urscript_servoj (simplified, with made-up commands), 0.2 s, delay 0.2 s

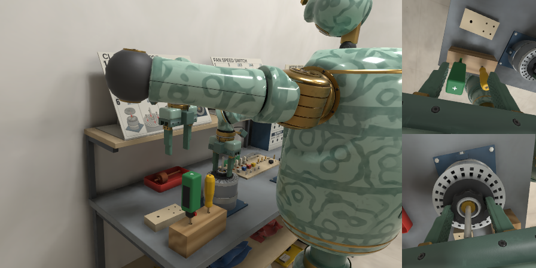R joints 74 13 -89 97 103 -106 25, 401 3 141, 1 2 -100, -100 -4 -1, 54. L joints 105 56 -99 122 128 -105 103, 390 237 280, -1 0 -100, 7 -100 0, 64. Torso joints 393. Base. Camera -194 779 548, 65 -71 -27, -73 -68 5
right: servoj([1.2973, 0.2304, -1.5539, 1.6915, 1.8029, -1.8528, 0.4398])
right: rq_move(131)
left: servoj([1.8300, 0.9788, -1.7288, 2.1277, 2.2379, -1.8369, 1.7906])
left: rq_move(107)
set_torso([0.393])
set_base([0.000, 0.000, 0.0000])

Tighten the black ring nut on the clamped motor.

right: servoj([1.3765, 0.2255, -1.6426, 1.6812, 1.8440, -1.7671, 1.2497])
right: rq_move(154)
left: servoj([1.8310, 0.9769, -1.7292, 2.1290, 2.2385, -1.8371, 1.7939])
set_base([0.000, 0.000, -0.0004])
